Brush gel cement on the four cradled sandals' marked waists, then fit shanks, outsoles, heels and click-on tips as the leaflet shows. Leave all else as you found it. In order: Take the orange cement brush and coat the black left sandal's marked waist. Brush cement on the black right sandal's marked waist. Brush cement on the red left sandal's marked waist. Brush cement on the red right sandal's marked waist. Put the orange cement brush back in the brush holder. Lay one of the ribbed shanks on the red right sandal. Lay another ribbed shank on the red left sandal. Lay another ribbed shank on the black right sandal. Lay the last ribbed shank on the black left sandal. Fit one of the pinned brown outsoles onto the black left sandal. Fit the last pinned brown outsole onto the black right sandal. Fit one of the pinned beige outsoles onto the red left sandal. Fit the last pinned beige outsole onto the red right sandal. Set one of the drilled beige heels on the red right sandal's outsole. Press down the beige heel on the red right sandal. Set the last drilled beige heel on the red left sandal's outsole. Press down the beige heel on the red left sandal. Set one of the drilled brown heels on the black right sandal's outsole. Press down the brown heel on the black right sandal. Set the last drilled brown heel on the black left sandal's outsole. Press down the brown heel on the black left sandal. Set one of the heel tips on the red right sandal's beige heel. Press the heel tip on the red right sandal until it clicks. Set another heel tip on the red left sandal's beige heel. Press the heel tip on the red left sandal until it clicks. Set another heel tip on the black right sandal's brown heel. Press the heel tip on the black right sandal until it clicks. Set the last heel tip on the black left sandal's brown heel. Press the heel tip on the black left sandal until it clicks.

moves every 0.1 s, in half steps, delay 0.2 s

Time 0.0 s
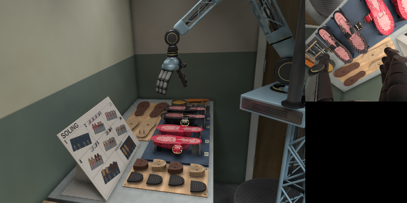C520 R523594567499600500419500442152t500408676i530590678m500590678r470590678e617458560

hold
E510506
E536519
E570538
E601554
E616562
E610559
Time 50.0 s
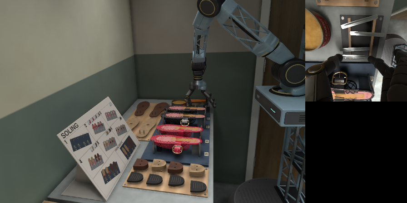C520 R567639616500600500596500473075t500448676i530610667m500546678r470612667e572483539

R479432432e540454417
R475454411e536462415
R469476394e531472413
R466488386e527480415
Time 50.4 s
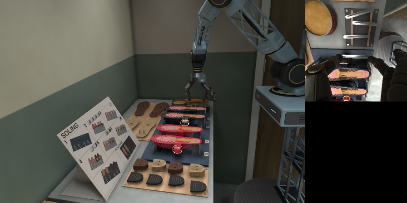C520 R563625603500600500596500473075t500448676i530610667m500546678r470612667e580474523

R463498384e526486418
R463500384e528488421
R465500383e529490423
R466498385498498501500e529492423
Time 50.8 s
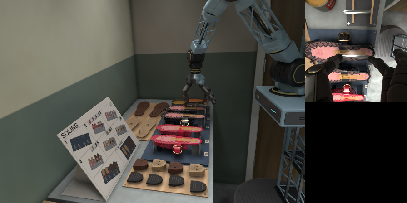C520 R556624580500600500596500473075t500448676i530610667m500546678r470612667e586470507

R465500383e530496425
R465500383e532498428
R465500383500498500500e533498430
R465500383500496500500
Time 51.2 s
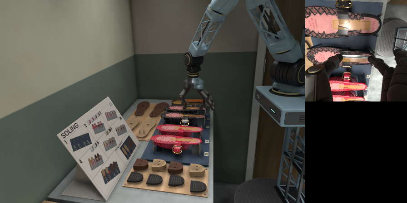C520 R549624556500600500597500474075t500448676i530610667m500546678r470612667e592469491

R465500383
R466500385
R465498387
R464498386
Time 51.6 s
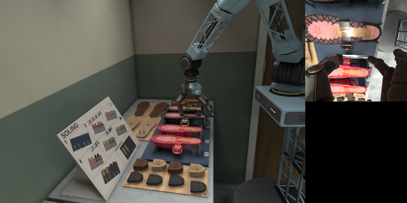C520 R542624533500600501597500475075t500448676i530610667m500546678r470612667e599470477

R463500384
R465500383
R466500386
R467500391
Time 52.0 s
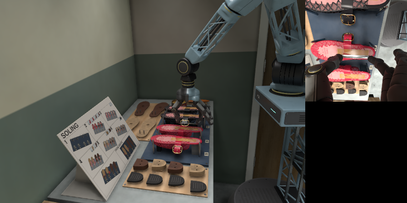C520 R535624510500600501597500475075t500448676i530610667m500546678r470612667e604474464

R470500405
R475500423e515520460
R485498451e511518469
R493498474e507514476
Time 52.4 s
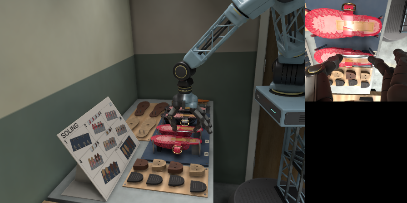C520 R529624490500600501597500476075t500448676i530610667m500546678r470612667e608478454

hold
R500500500
hold
R500500500
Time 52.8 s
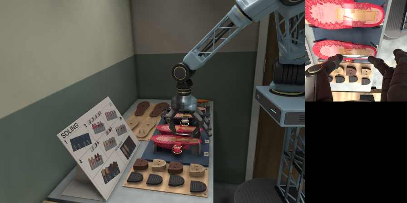C520 R528624487500600500597500476075t500448676i530610667m500546678r470612667e609480451

hold
hold
R501500502
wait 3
R500502500
R501504502
R501512502500502500500
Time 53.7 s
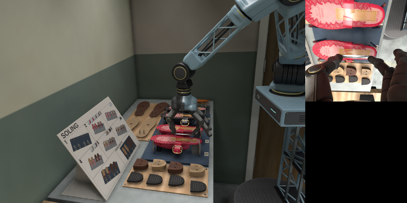C520 R528624487500600500597500476075t500448676i530610667m500546678r470612667e609480451

R502520504
R501524502500502500500
R499524503
R501520502
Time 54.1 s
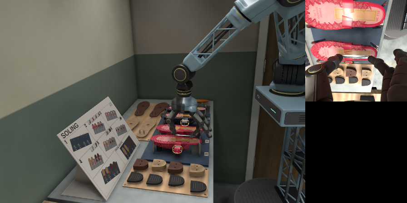C520 R528627487500600500597500475075t500448676i530610667m500546678r470612667e607481450

R501514502
R500506500
hold
hold
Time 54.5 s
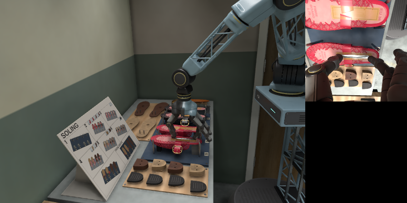C520 R528630487500600500597500474075t500448676i530610667m500546678r470612667e605483450

hold
Rt500502500i500501500m500497500
Rt500495500i500506497m500506500r500506496
Rt500487500i500509494m500516500r500511492
Rt500485500i500512491m500519500r500512490
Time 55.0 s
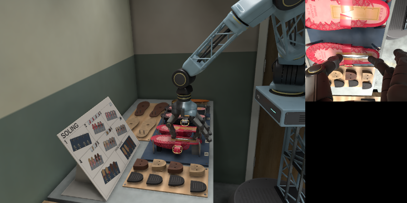C520 R528630487500600500597500474075t500448676i530613666m500546678r470612666e605483450

Rt500488500r500508493
hold
Ri500502498
hold
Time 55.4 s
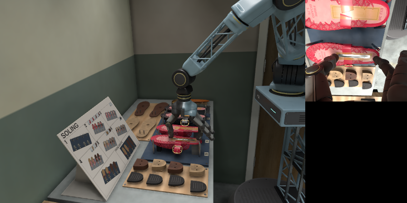C520 R528630487500600500597500474107t500434676i530624658m500564678r470624657e605483450

Rm500501500
Ri500502498
Ri500503497
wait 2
R500498500
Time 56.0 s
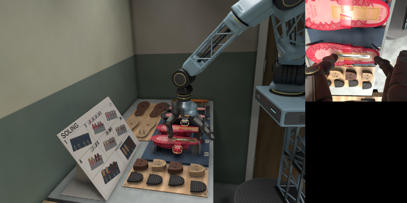C520 R528630487500600500597500474109t500433676i530622659m500565678r470624657e605483450

R501492502
R501486502
R503480510
R507476521
R515476544
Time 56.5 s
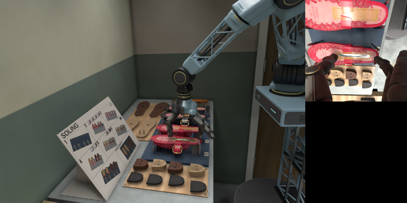C520 R528628488500600500597500474109t500433676i530622659m500565678r470624657e606481451

R523482572
R528492594
R532498606500498500500
R533500609
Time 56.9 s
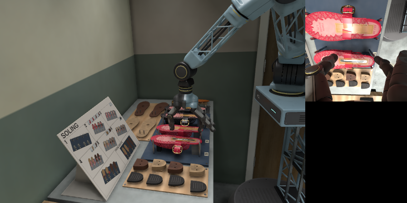C520 R532624501500600500597500475109t500433676i530622659m500565678r470624657e606476458

R534500611e474484553
R532500610502498499500e471488552
R533500609e470490555
R533498612e469490562
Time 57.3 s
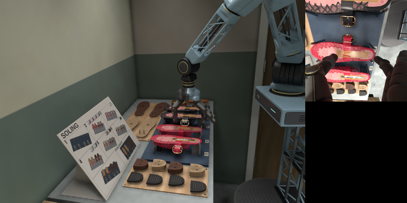C520 R539624522500600500597500476109t500433676i530622659m500565678r470624657e600473470

R534498614500500500500e470492563
R534500614
R534500611502498499500
R534500611502498499500
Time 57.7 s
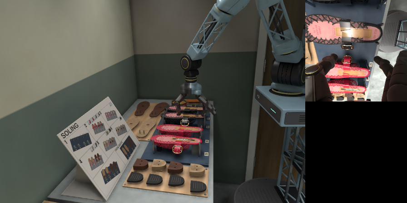C520 R546624545499600499597500477109t500433676i530622659m500565678r470624657e594471483

R534500611
R534500611
R533500612500498500500
R533500609
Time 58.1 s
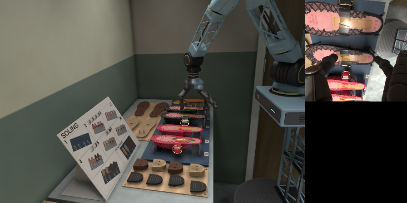C520 R552624568500600500598500478109t500433676i530622659m500565678r470624657e588470498

R533500612
R533500612502498499500
R533502612
R531508608502498499500
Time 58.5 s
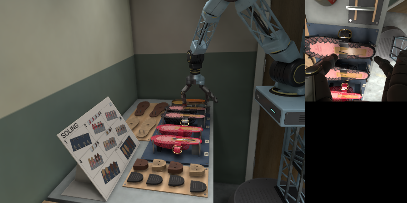C520 R559624590500600499598500479109t500433676i530622659m500565678r470624657e583472514

R532518606e467528579
R530532598e464536581
R527548588e465542582
R521554566e470540571
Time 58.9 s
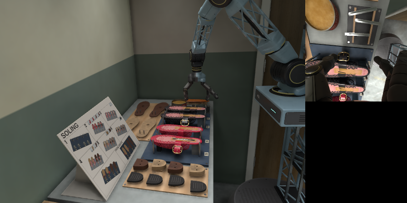C520 R565628611500600500598500480109t500433676i530622659m500565678r470624657e576477530

R514550543501500502500e476534553
R507536521e484522534
R502520508e492512515
R501508502e497504504
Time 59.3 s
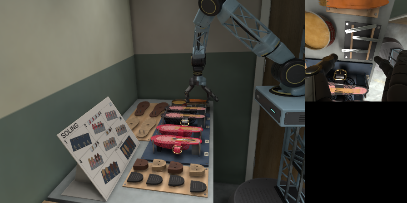C520 R568638621500600499598500481109t500433676i530622659m500565678r470624657e571485542

hold
hold
hold
hold
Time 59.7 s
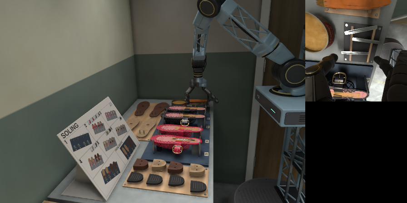C520 R569639621500600500598500481109t500433676i530622659m500565678r470624657e571485542

hold
R497502499
R497506499
R499514498
R502522499
R500526500
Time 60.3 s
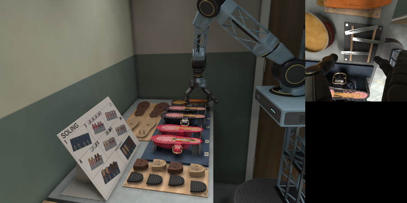C520 R568640621500600500598500481109t500433676i530622659m500565678r470624657e570486543

R500526500
R500522500
R502516499
R500508500
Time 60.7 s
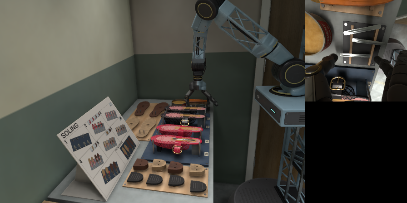C520 R568645621500600500598500481109t500433676i530622659m500565678r470624657e568489545

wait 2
R500500500
hold
Rt500504500i500503498m500497500
Rt500507500m500494500
Rt500510500m500491500
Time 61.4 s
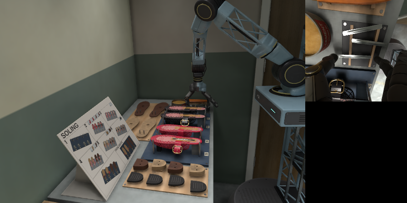C520 R568646621500600500598500481109t500433676i530622659m500565678r470624657e568489546

Rt500510500m500489500
Rm500489500
Rt500506500m500489500
Rt500505500m500500499
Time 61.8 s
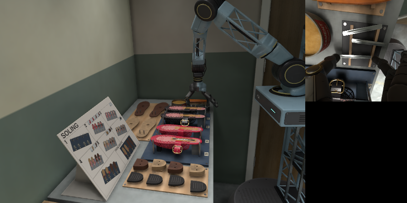C520 R568646621500600500598500481090t500442676i530624657m500555678r470624657e568489546

Rt500506500m500503500
Rt500503500
Rt500504500
Rt500505500
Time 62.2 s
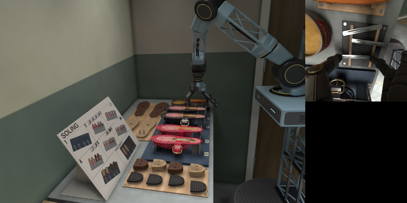C520 R568646621500600500598500481082t500448676i530625657m500553678r470624657e568489546

hold
Rt500501500m500497500
Rt500502500i500495504m500494500r500495504
Ri500493506r500494505
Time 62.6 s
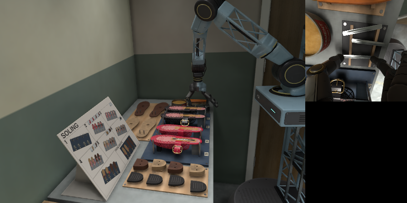C520 R568646621500600500598500481079t500452676i530625657m500554678r470624657e568489546

Rt500503499i500493506m500494499r500493506
Ri500494505r500494505
Ri500493505r500494505
Ri500494504m500495500r500494505
